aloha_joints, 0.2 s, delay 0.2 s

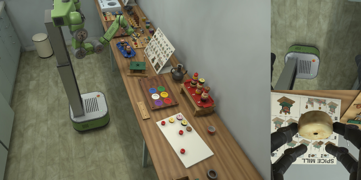R joints -19 -13 84 61 35 -120 -42, 588 -47 1121, 57 9 -82, -16 99 -1, 45, tips 19 -31 147, 18 31 147, -18 22 145, -18 -22 145. L joints 89 29 69 1 137 123 -126, 95 751 1008, 0 0 -100, 100 10 0, 126, tips 18 74 147, 18 -74 147, -18 -74 147, -18 74 147. Torso joints 747. Base. Camera 108 -1704 2141, 20 68 -71, 96 -28 0
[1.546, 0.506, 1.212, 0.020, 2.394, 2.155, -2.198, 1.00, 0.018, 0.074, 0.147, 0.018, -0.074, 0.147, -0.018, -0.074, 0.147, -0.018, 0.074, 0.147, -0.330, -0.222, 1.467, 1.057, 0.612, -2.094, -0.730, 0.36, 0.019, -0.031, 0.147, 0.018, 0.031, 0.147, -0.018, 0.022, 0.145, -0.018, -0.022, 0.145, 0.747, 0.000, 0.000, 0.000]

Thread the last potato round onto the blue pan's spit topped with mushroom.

[1.546, 0.499, 1.222, 0.020, 2.392, 2.157, -2.200, 1.00, 0.018, 0.074, 0.147, 0.018, -0.074, 0.147, -0.018, -0.074, 0.147, -0.018, 0.074, 0.147, -0.327, -0.224, 1.468, 1.059, 0.615, -2.094, -0.731, 0.24, 0.019, -0.025, 0.146, 0.018, 0.022, 0.145, -0.018, 0.022, 0.145, -0.018, -0.022, 0.145, 0.748, 0.000, 0.034, -0.001]
